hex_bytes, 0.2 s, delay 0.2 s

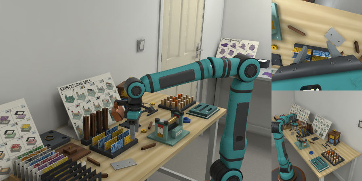R 7 638 1302, 3 100 -1, -21 0 -98, 66. Base. Camera 756, 1 31 95, 100 -2 0

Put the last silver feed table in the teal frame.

6F994995480D7DD51465D800800800
